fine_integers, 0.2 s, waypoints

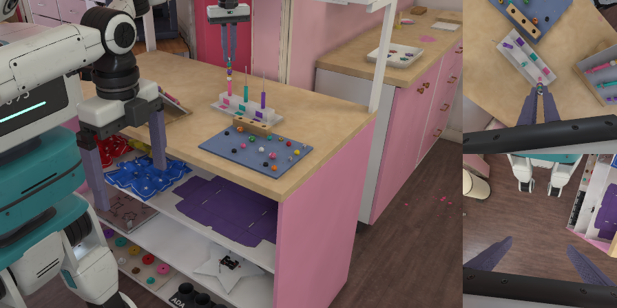R 371 36 235, 0 0 -100, 0 100 0, 128. L 75 781 183, 0 1 -100, -69 -72 0, 13. Base. Camera 853 -380 665, -47 71 -52, 84 55 -1
37058,3631,23524,-4,-31414,-10,12800,7515,78072,18290,-29075,11737,31,1283,0,0,0

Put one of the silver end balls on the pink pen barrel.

37061,3672,23531,-8,-31414,3,12800,7564,78066,18190,-27301,15592,9,936,1,3,0
